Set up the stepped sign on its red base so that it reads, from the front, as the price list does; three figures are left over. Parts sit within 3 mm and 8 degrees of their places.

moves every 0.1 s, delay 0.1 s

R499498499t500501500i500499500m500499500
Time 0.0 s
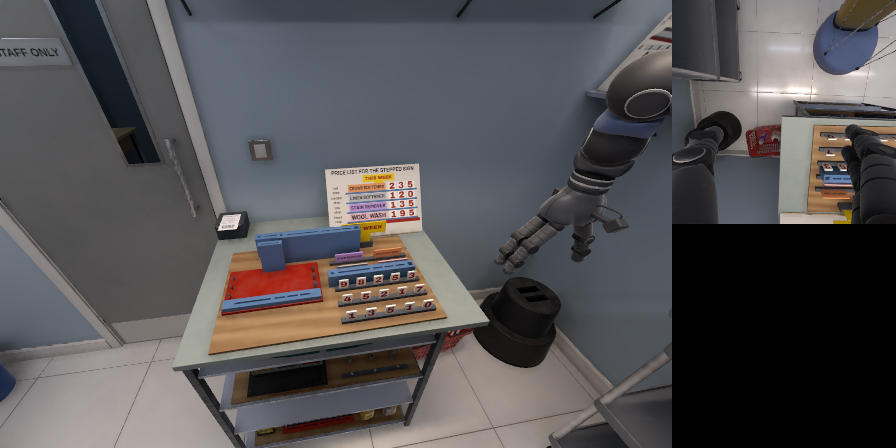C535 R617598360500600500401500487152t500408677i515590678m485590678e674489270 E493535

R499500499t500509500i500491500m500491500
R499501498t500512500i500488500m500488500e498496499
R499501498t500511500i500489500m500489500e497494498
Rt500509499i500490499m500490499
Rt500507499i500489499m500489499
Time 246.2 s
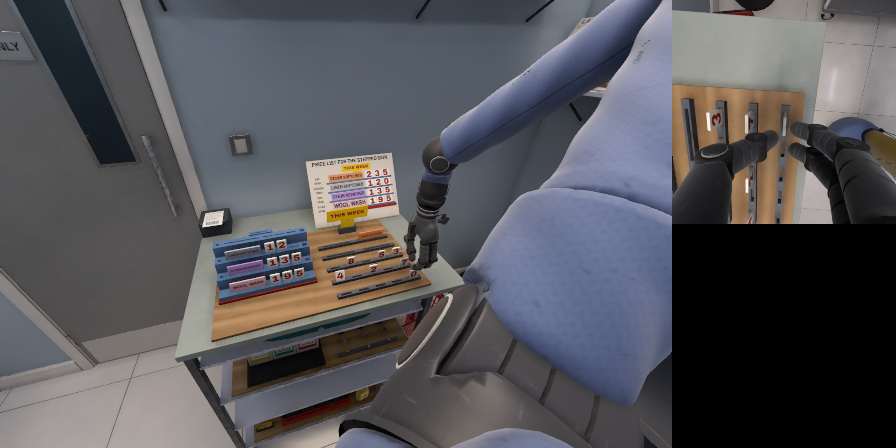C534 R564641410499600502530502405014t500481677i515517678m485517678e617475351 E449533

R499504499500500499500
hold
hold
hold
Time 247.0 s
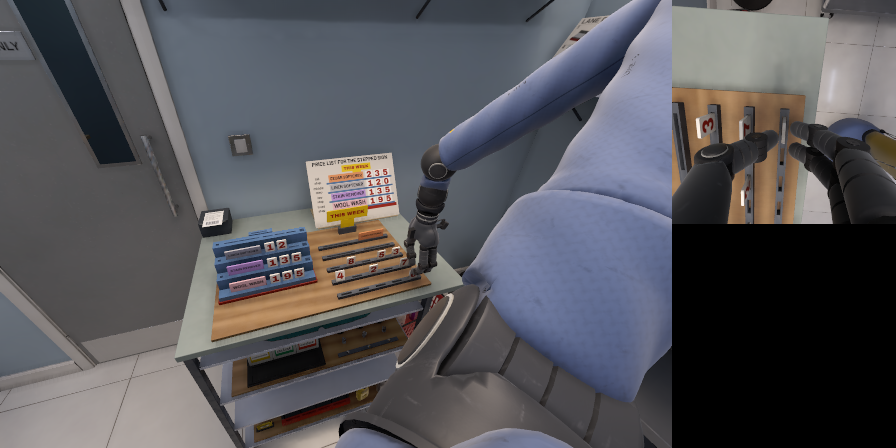C534 R565645410500600502530502405014t500481677i515517678m485517678e618479353 E449533

R500509499m500499500
R500506498t500503499i500497499m500497499
R500503498t500502500i500498500m500498500
Rt500504499i500497499m500497499
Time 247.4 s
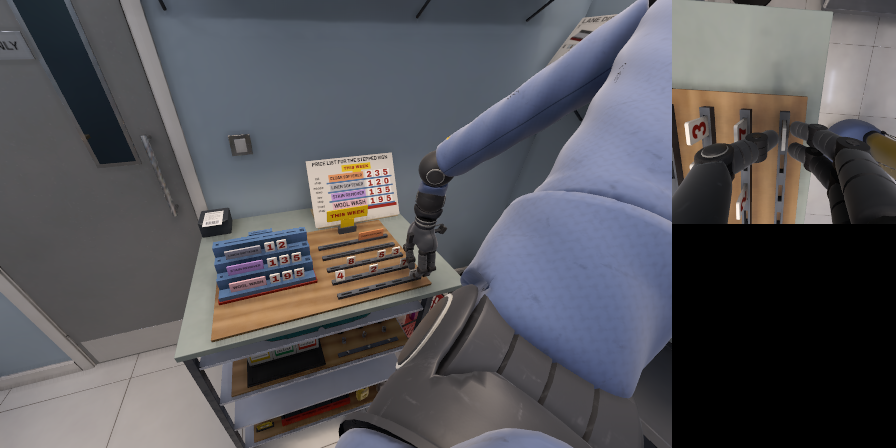C534 R565649410501600501530501405011t500482676i515516678m485516678e618482356 E449533

Rt500507497i500494498m500494498
Rt500503500i500497500m500496500
Rt500502501i500497501m500497501
Rt500498501i500502501m500501501
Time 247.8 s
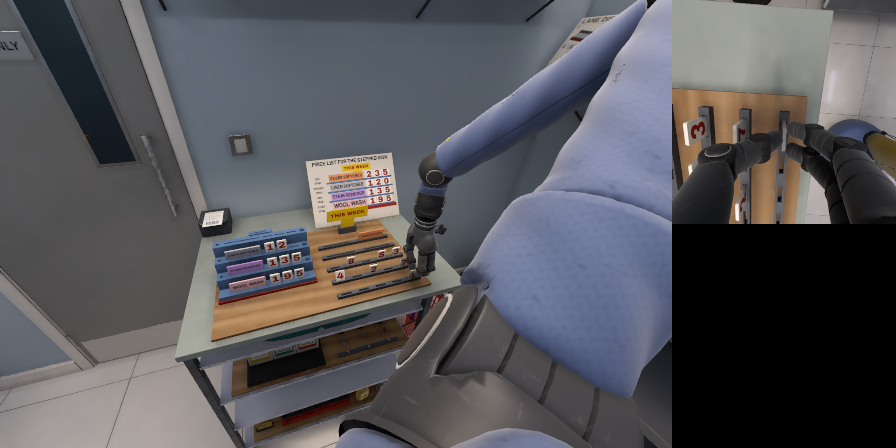C534 R565650410501600502530501405003t500487675i515513677m485512677e618482357 E449533

Rt500503499i500498499m500498499
Rt500507496i500495497m500495497
Rt500511496i500491497m500491497
Rm500492497
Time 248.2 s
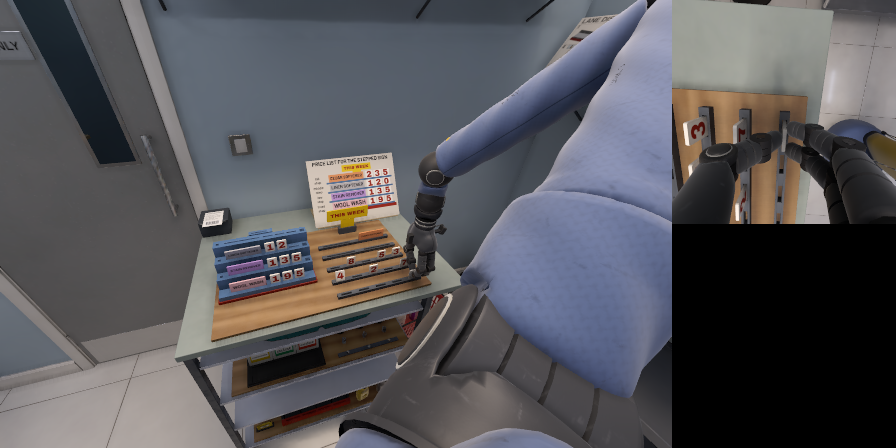C534 R565650410501600502530501405001t500488675i515512677m485511677e618482357 E449533

hold
hold
hold
R500496499
R500493499
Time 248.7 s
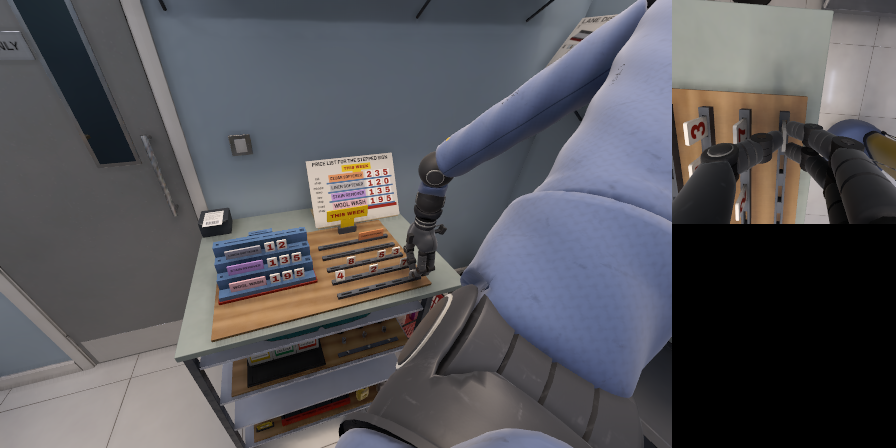C534 R565650410501600502530501405000t500488675i515511677m485511677e618482357 E449533

R500491498
R500489498
R500486498
R499483499
